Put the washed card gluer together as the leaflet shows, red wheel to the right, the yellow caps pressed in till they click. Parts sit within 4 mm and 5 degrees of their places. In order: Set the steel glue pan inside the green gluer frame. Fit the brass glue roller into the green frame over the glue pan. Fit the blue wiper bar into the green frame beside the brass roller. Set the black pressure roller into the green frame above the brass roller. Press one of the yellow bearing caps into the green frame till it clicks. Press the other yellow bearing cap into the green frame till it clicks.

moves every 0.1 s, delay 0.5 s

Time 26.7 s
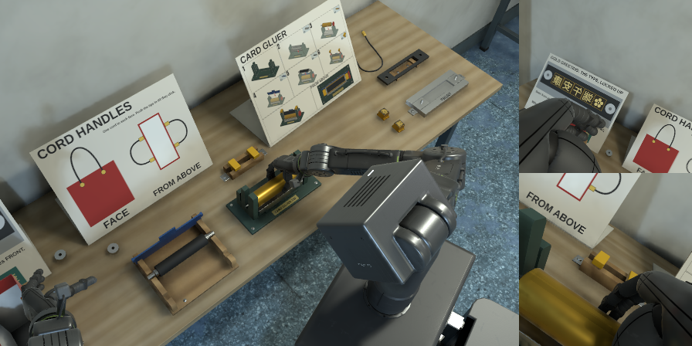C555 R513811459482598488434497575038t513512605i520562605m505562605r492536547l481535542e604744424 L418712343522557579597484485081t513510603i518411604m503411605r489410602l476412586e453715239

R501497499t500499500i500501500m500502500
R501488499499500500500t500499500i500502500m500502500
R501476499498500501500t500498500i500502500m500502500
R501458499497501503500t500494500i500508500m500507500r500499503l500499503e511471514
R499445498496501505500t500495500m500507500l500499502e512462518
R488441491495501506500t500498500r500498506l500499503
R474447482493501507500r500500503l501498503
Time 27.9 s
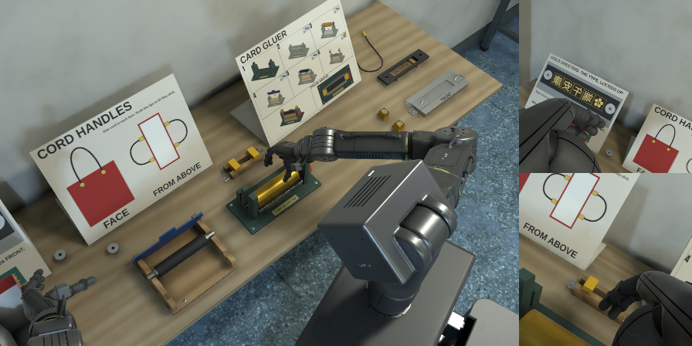C555 R511792458477596484435497576055t513505605i520572606m505572606r492534552l481534545e608733429 L418712343522557579597484485081t513510603i518411604m503411605r489410602l476412586e453715239

R437503460494499506500r500499501l500500501
R437507461
R437510461
R437513462
R438515463500501501500
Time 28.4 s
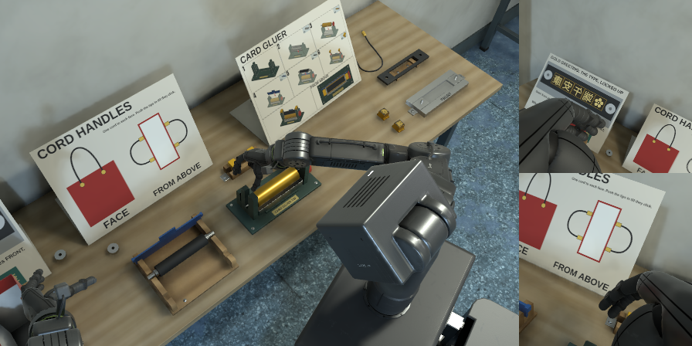C555 R489786443468591474436500577054t513505605i520573606m506573606r492534555l482533549e596745428 L418712343522557579597484485081t513510603i518411604m503411605r489410602l476412586e453715239

R440515464
R444515467e444507475
R455512473
R467509480
R482505489
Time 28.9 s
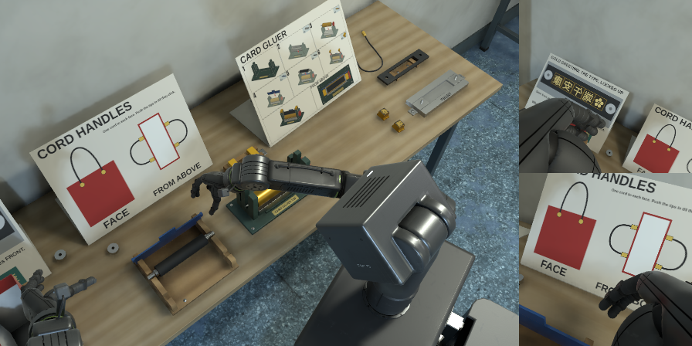C555 R463790428465588469435501576054t513506605i520573606m506573606r492534555l482532550e571759419 L418712343522557579597484485081t513510603i518411604m503411605r489410602l476412586e453715239

hold
hold
R501500500500500500500
hold
hold
